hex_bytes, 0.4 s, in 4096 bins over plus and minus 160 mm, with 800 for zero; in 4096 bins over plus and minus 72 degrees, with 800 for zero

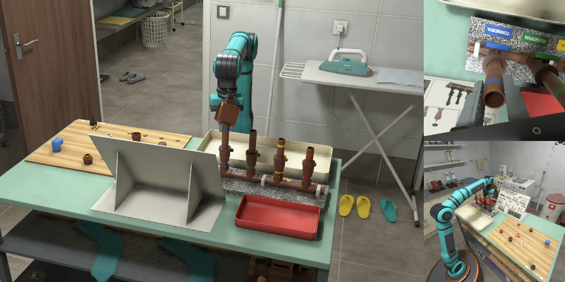R 60 728 1524, 0 100 0, 99 0 10, 24. Base. Camera 1811, 1 46 89, 100 -2 0

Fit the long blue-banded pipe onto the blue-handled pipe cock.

8047F77FB802808801A32800800800
